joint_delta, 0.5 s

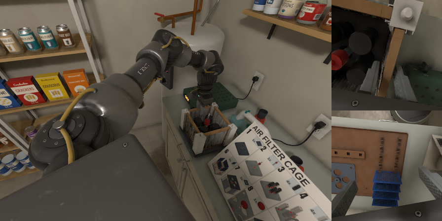R joints 147 62 -126 139 -82 28 161, 345 -390 1239, 0 0 -100, 0 100 0, 110. L joints 96 38 -125 62 -63 18 99, 608 454 1014, 0 0 -100, 31 95 0, 26. Torso joints 886. Base. Head 54 43. Camera 99 67 1587, 43 59 -69, 81 -59 0

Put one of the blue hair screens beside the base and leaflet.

R501500500499499502498500 L629505493561408540495518 T499 B500500500 E499500
